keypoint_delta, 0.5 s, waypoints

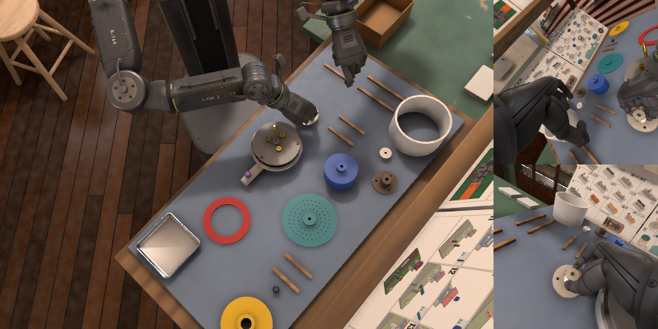R 52 1005 544, 20 94 28, 81 0 -58, 10, tips 12 22 104, 13 53 105, 6 37 58, -8 34 52, -17 33 47. L 129 864 557, 3 99 -11, -27 12 96, 30, tips 13 -10 91, 13 -69 91, 5 -37 63, -8 -33 55, -18 -32 50. Base. Camera 1904, -10 92 37, 99 11 0

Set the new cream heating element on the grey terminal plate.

R479380470510500494494500506t501512496i502489496m500500496r500500497l500500497 L498500501502501500502500499t500500500i500500500m500500500r500500500l500500500 B500500500
